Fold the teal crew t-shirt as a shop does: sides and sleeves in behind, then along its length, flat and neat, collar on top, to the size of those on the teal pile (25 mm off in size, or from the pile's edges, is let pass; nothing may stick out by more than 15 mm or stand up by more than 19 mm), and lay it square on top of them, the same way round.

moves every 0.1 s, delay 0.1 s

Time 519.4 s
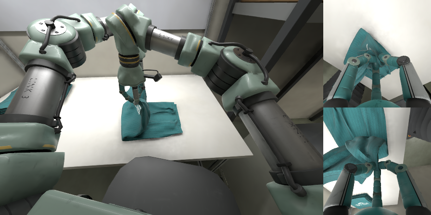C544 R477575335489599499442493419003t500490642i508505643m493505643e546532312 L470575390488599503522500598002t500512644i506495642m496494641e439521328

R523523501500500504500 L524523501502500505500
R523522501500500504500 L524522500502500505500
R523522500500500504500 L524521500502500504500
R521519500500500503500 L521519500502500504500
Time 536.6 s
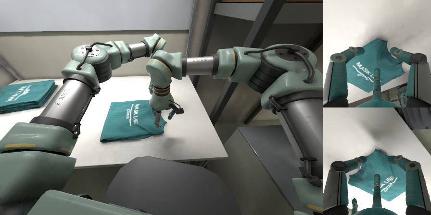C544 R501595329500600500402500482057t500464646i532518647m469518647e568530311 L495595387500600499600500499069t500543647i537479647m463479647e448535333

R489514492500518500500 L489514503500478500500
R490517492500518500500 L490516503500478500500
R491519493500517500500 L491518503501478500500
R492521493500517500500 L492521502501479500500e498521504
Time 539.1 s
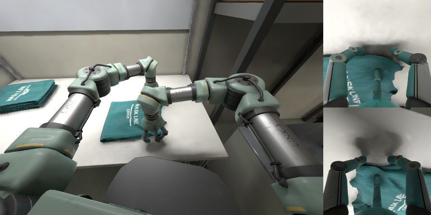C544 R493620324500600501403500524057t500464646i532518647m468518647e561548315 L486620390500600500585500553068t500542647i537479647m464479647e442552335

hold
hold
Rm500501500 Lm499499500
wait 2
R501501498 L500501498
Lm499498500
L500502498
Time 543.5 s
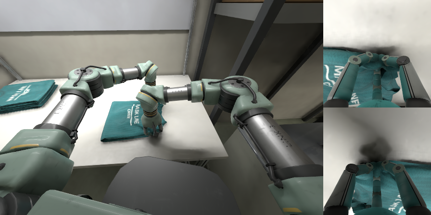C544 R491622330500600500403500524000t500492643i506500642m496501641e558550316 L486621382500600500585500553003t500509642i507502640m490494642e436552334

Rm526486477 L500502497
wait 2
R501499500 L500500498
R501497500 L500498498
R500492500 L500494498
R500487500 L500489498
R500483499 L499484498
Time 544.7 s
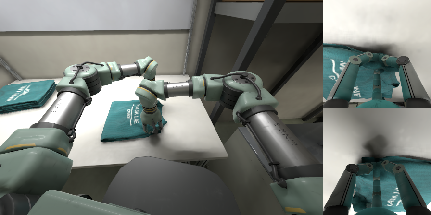C544 R490615330500600500403500524000t500492643i505501642m496501641e558545315 L486615382500600500585500553003t500509642i507502641m490494642e435547334

R500489499 L500489499
hold
hold
L501498498
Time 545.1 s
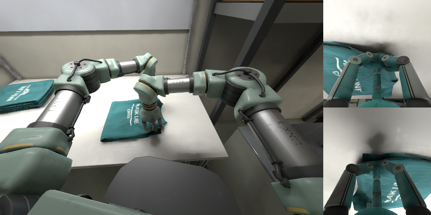C544 R490612330500600500403500524000t500492643i505501642m496501641e558543315 L486612382500600500585500553003t500509642i507502641m490494642e435546333

hold
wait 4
R501498499500500501500t500519487i474488478m523488480
Rt500508495i487495491m511495493
Rt500490502i508507502m491506503
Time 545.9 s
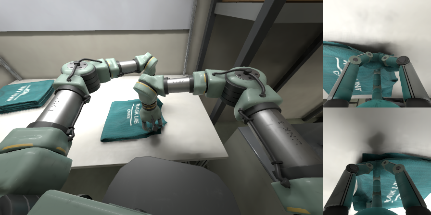C544 R490612330500600500403500524000t500491643i506501643m495502642e558543315 L486612381500600500585500553003t500509642i507502641m490494642e435546333

R501499498501500500500t500489504i511509504m488508505
R502499497502499500500t500484503i516511504m483511505
R502499497504499501500t500493502i509506503m491506503
R503498496505499501500t500490500i510506501m490506501
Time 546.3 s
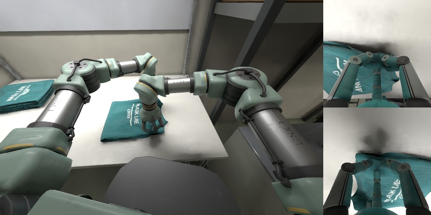C544 R491612329499600503403499523029t500477646i519511646m481511646e559543315 L486612381500600500585500553003t500509642i507502641m490494642e435546333

R503498496506499501500t500497500i504503500m496502500
R504498495506499501500t500491500i508505500m492505500
R504498495506499501500t500496500i504502500m496502500
R504498495506499502500t500492500i507504500m493504500
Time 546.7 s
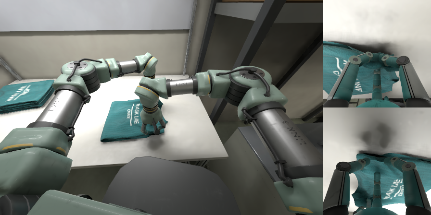C544 R491612328498600508403496522044t500470646i526515646m475515646e561542314 L486612381500600500585500553003t500509642i507502641m490494642e435546333

R504498495506499502500t500496500i504502500m496502500
R504498495506499502500t500494500i505503500m494503500
R503498495506499501500
R503498495506499501500
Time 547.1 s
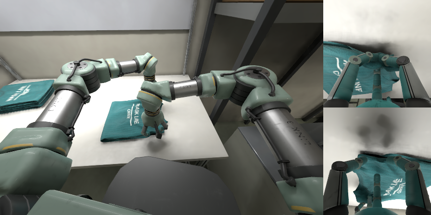C544 R492612327496599516402493520057t500463646i531518646m468518647e564542314 L486612381500600500585500553003t500509642i507502641m490494642e434546333

R502498496505499501500m499501500e505504500
Re504510501
R502499498502500500500
R502499498501500500500
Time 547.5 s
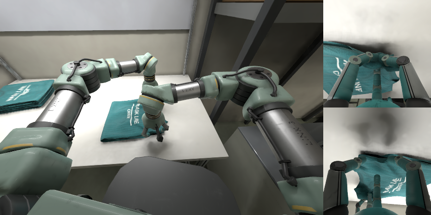C544 R493612327495598520402491519058t500463646i532518646m468519647e565543314 L486612381500600500585500553003t500509642i507502641m490494642e435546333

hold
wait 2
R501499498i501501500
R501499497500499500500t500499500i502501500m499501500
R502500496500498500500
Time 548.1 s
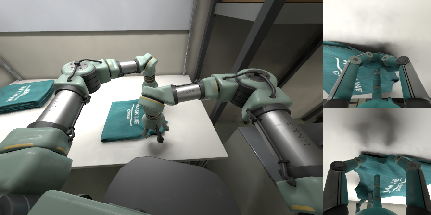C544 R493612326495598520402491519059t500463646i532519646m468519647e565544314 L486613381500600500585500553003t500509642i507502641m490494642e435546333

R502501494500497501500t500498500i502501500m498501500
R502503493500496501500
R502504492500496501500t500498500m498501500
R502506493500495501500i501501500
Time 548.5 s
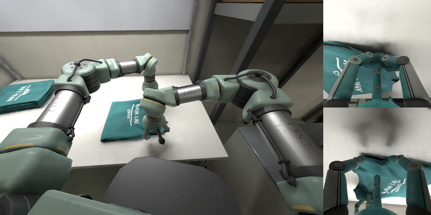C544 R493613324493598520402490515063t500461646i534520646m466520647e566545314 L486613381500600500585500553003t500509642i507502641m490494642e434546333

R502508494500495501500t500498500i502501500m498501500
R502511495500495500500
R502512496500496500500
R502512497500496500500
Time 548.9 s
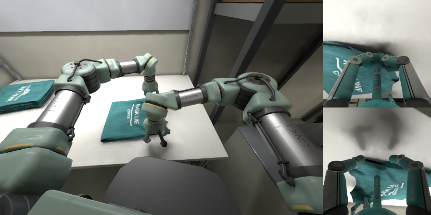C544 R494617323492598519401490509066t500459646i535520646m465521646e567547314 L486613381500600500585500553003t500509642i507502641m490494642e434546333

R501511498500496501500
R501509499
R501506499500498501500
hold
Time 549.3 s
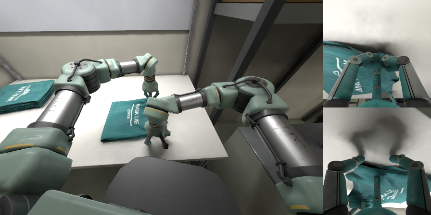C544 R494620323491598519401489506066t500459646i536520646m465521646e568550314 L486613381500600500585500553003t500509642i507502641m490494642e434546333

hold
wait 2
R501501499
R501502499
R501504499
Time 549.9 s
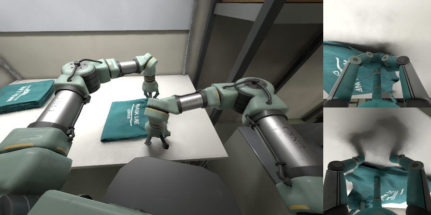C544 R494621323490598519401489506066t500459646i536520646m464521646e568551315 L486613381500600500585500553003t500509642i507502641m490494642e435546333

R500504499
R500504500t500506499i492495498m508495498
Rt500514497i482490495m518490495
R500503501t500525493i470483488m529483488
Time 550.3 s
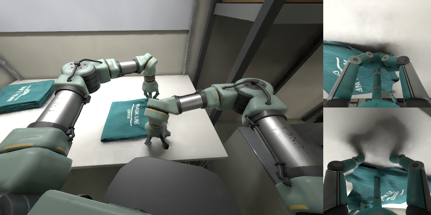C544 R494621324491598519401490506053t500464645i529517645m471517645e568551315 L486613382500600500585500553003t500509642i507502641m490494642e434546334

R499502501t500530489i467481483m533481482
R499500501t500492504i511506505m489506505
R501498498t500482507m476514511
Rm476515511
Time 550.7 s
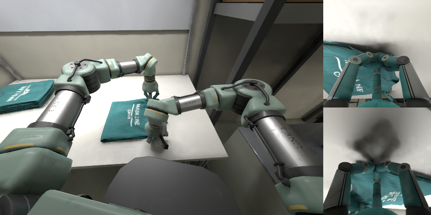C544 R493622324490598519401489506031t500476644i520511644m480511644e568552315 L486613381500600500585500553003t500509642i507502641m490494642e435546333

Rt500487503m489506503
Rt500492501i506504501m498501500
Rt500493500i505503501
Rt500492500i505503501
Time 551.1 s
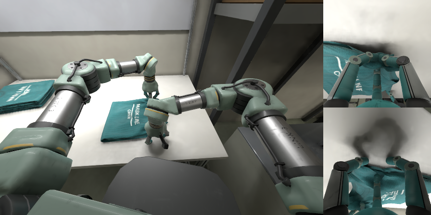C544 R494621324490598519401489506051t500468646i528517646m470517647e568551315 L486613382500600500585500553003t500509642i507502641m490494642e435546334

Rt500493501
R501501498t500500501i501500501m503499500
R501497498499500499500i499499501
R501494498498500498500t500503500i495496499m507496498
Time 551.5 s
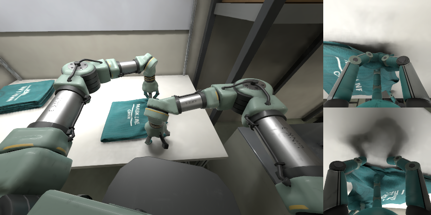C544 R494621324491598518401489506052t500465646i528517646m472517647e568551315 L486613382500600500585500553003t500509642i507502641m490494642e435546334

R501489499t500513496i482489493m519489492
R500487499t500516495i480488491m520488491
R500487500t500507498i491495496m509495496
R500490500t500493503i509505504m490505504
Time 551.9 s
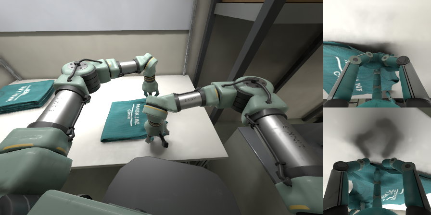C544 R494618324492598517401491506016t500478642i511506639m489506639e567549315 L486613381500600500585500553003t500509642i507502641m490494642e435546333

R499493500t500479505i525515507m474515507
R499496500t500491504i515509506m484509506
R499498500t500489501i515509502m485509502
Rt500490500i511506501m489507501
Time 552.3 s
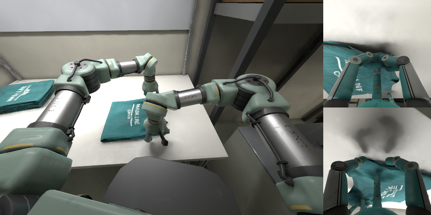C544 R493617324492598517401491506056t500463647i531518647m469518647e567548315 L486613381500600500585500553003t500509642i507502641m490494642e435546333

R500499500
hold
R501501500
R501503499
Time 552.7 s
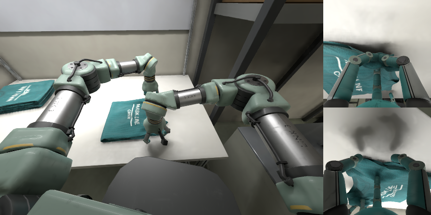C544 R493617324492598517401491506077t500453647i540523647m460523647e567548315 L486613381500600500585500553003t500509642i507502641m490494642e435546333

R501506499
R501508499
R500510498
R500509498
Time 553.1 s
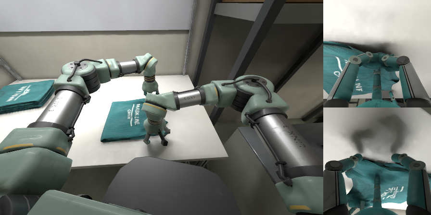C544 R493620324492598517401491506077t500453647i540523647m460524647e567550315 L486613381500600500585500553003t500509642i507502641m490494642e435546333

R500506499
R501502499
Ri501501500
Rm499500499
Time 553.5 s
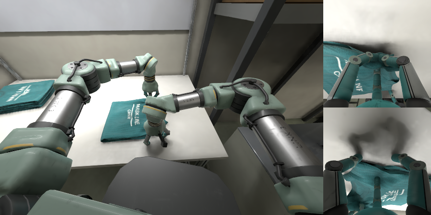C544 R493621324492598517401491506077t500453647i540523647m460524647e567551315 L486613382500600500585500553003t500509642i507502641m490494642e434546334

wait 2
Ri502501500
R501501499
R501502499t500501500i501500500m500499500
Rt500504500i495497500m505497500
R500502500t500511498i487492498m513492498
R500502501t500521495i474485493m525486493
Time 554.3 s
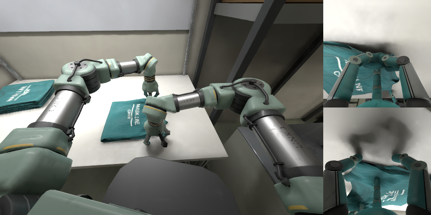C544 R493621324492598517401491506070t500457646i537522646m463521646e567551315 L486613382500600500585500553003t500509642i507502641m490494642e435546334

R500502502t500528492i467480487m533481487
R500501502t500495502i507504502m494504502
R500500501t500489504i514508506m487508506
R499499501t500485505i520512508m480511508
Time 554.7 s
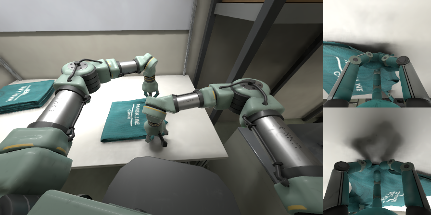C544 R493622325492598517401491506033t500472644i519511642m480511642e566552315 L486613381500600500585500553003t500509642i507502641m490494642e435546333

R500500501t500494503i506503503m493504503
R500502502t500495502i505503502m495502501
Rt500497501i503502501m499501500
R500503502t500498501m501500500
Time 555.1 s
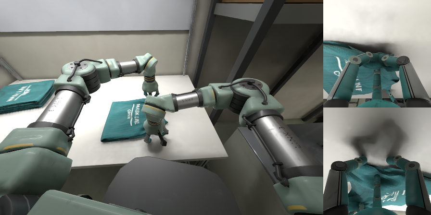C544 R492621326492598517401491506055t500465646i530516646m467519647e566551315 L486613382500600500585500553003t500509642i507502641m490494642e435546334

R500503502t500499501i501502501m501500500
R500502503t500504499i495498499m506497498
R499502503t500514496i483491495m517490494
R499502503t500524491i471484486m529483486
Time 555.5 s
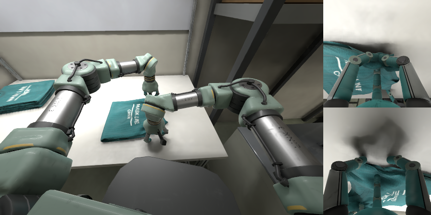C544 R492622327493598517401491506045t500469645i525514645m474516645e565551315 L486613382500600500585500553003t500509642i507502641m490494642e435546334

R499501502t500527489i469482482m531482483
R500499501t500520491i477487486m523486487
R500500501t500508499i491496498m509495498
R500501501t500503501i494499500m506498500
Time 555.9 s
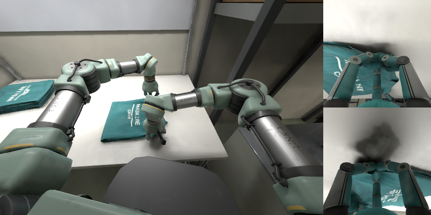C544 R492622328492598517401491506003t500489640i507502637m492503638e565552315 L486613381500600500585500553003t500509642i507502641m490494642e435546333

R500502502t500496503i502504504m499503504
R500502502t500490504i512509507m489508507
Rt500489504i512509507m489508507
R500501501t500476507i503503503m496503504
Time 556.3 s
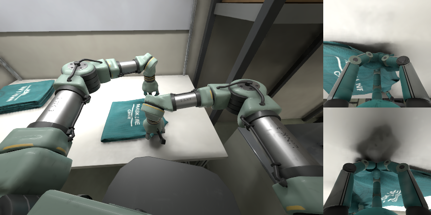C544 R491623329492598517401491506016t500483643i514507643m487507643e565552315 L486613382500600500585500553003t500509642i507502641m490494642e435546334

R500502501t500487501i474486492m525486493
R501503502t500491500i476487493m523487493
R502504502t500498501i493496499m506497499
R502503502t500507503i509510502m490509502
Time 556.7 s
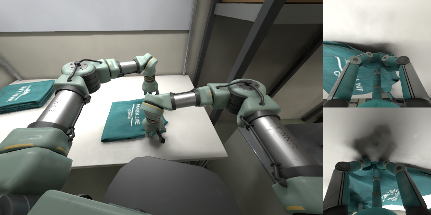C544 R491622329492598517401491506013t500472644i508499645m493499645e565552315 L486613382500600500585500553003t500509642i507502641m490494642e435546334

R502503502t500507502
R500503502i506506501m494506502
R499503502t500499499i489494497m509495498
R499503502t500507496i477487489m521488490
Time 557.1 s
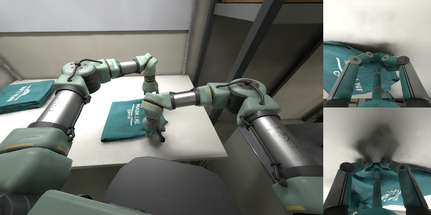C544 R491622330492598517401491506017t500480645i513508646m488507645e564552315 L486613382500600500585500553003t500509642i507502641m490494642e434546334

R499502502t500517490i468482477m530483478
R500502501t500523486i466481469m534482470
Rt500519489i466485470m534485471
R501502501i466486470m534486471
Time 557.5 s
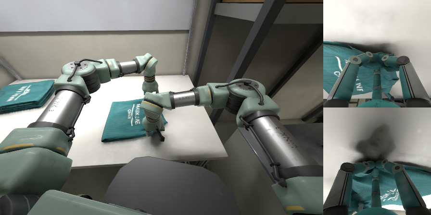C544 R490622331492598517401491506004t500486642i507498644m492499643e564552315 L486613382500600500585500553003t500509642i507502641m490494642e435546334

R501502501t500518489
R500502502i465486469m535486470
R500502502
hold
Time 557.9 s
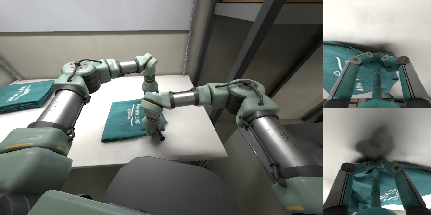C544 R490622332492598517401491506004t500486642i507498644m492498644e564552315 L486613382500600500585500553003t500509642i507502641m490494642e435546334

Rt500519489i465486469
hold
hold
hold
hold
hold
Rt500519488
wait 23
R501500499 L500498499
R500498499499500500500 L500497499
R500492499 L499495499
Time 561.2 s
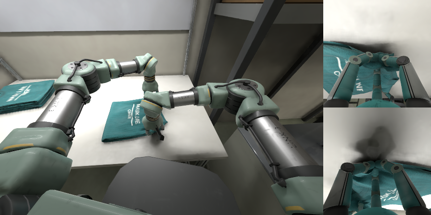C544 R490622332492598517401491506004t500485642i507498644m492498644e563552315 L486613382500600500585500553003t500509642i507502641m490494642e435546334

R499486499498500500500i465486468 L499492499
R498480499 L498490498
R498477498498500499500t500514492i469489476m531489477 L498489498
R498475498t500509496i475492484m525492485 L498489498
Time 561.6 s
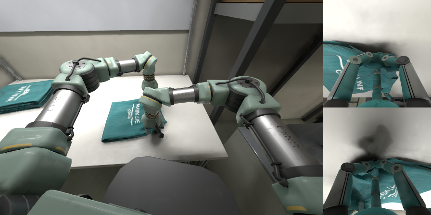C544 R489616332493599515401492506004t500485642i507497645m492498644e563549315 L485610381500600500585500553003t500509642i507502641m490494642e434545333

R498476498498500499500t500504499i481496490m519496490 L498489498
R498477498498500499500i481495488 L498489498
R498479499t500506498i480495488m521495489 L498490499
R499483499m521495488 L499492499
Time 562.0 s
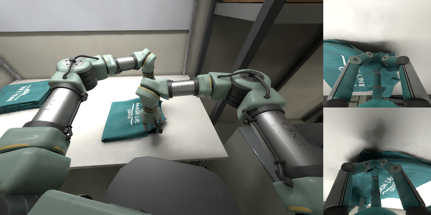C544 R488609332494599513400493506005t500485643i507498646m491498646e561544315 L484607381500600500585500553003t500509642i507502641m490494642e433543333

R500488499499500500500i479494488 L499494499
R500493498i479494487m522494487
Rt500507497
Ri479494487
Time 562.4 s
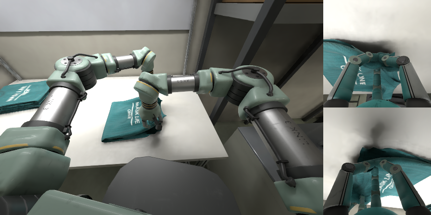C544 R488607332494599512400493506005t500485644i507497646m491498646e561542314 L484606381500600500585500553003t500509642i507502641m490494642e433542333

hold
hold
Ri479494487
hold
hold
Ri479494487
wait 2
R502502498
R504506498
R506511497
R507514496501500500500
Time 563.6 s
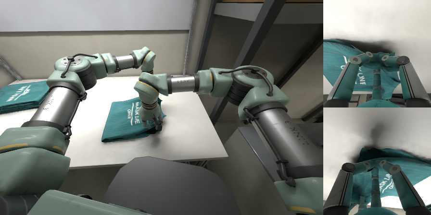C544 R489609331494599512400493506004t500485644i506497646m491498646e562543314 L484606381500600500585500553003t500509642i507502641m490494642e433542333

R507514496
R506511496m522494487
R504506497t500504498i487499492m515498492
Rt500497501i502507498m500506498
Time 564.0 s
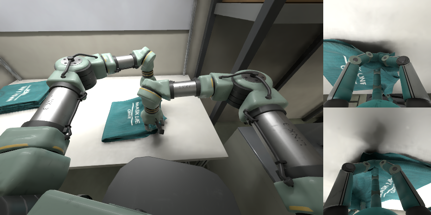C544 R491613330494599513400493506004t500485644i506497646m491499646e564546315 L484606381500600500585500553003t500509642i507502641m490494642e433542333

Rt500492502i513513500m490512500
Rt500491503i515514501m488512501
Rm488509502
Rt500498501i506504501m494504501
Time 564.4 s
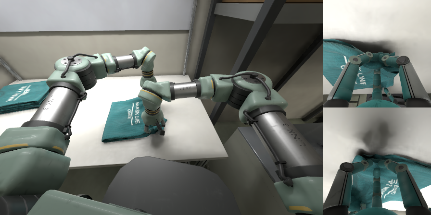C544 R491613330494599513400493506025t500478646i517510646m483509646e564546315 L484606381500600500585500553003t500509642i507502641m490494642e433542333

hold
Rt500497500i502501500m497501500
R502495499500500501500
R503489499500499502500t500496500i503502500m497502500
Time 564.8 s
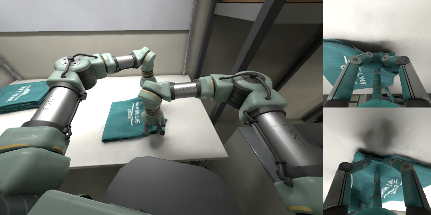C544 R491613330494599513400493506034t500475647i521512647m478512647e564546315 L484606381500600500585500553003t500509642i507502641m490494642e433542333

R507480500500498505500t500497500i503502500m497502500
R511475501500497508500t500496500i504502500m497502500
R519475504500496512500t500496500i504502500m496502500
R526480506500495515500i504502500m497502500
